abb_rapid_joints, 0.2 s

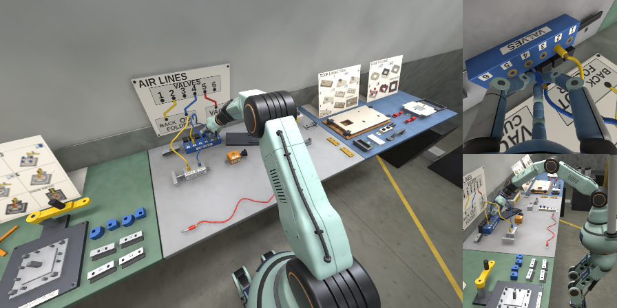R joints 8 46 71 56 38 -94, 725 25 948, 51 43 -75, 51 55 66, 13, tips 0 -18 147, 14 4 146, -11 2 146. Torso joints 273. Base. Head -25 48. Camera 44 177 1521, 61 -28 -74, -42 -91 0
MoveAbsJ [7.7,46.4,71.2,55.8,37.8,-93.6], vmax, fine, tool0;
g_MoveTo 12.9;
Set_thumb [0.0,-17.8,146.8];
Set_index [14.0,4.3,145.6];
Set_middle [-10.7,2.5,145.9];
Set_torso [273.5];
Set_base [0.0,0.0,0.0];
Set_head [-25.0,48.1];

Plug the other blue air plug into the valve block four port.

MoveAbsJ [7.7,46.7,71.3,56.3,37.5,-94.1], vmax, fine, tool0;
g_MoveTo 0.0;
Set_index [2.7,3.0,140.8];
Set_middle [1.9,1.0,140.3];
Set_head [-24.9,48.0];
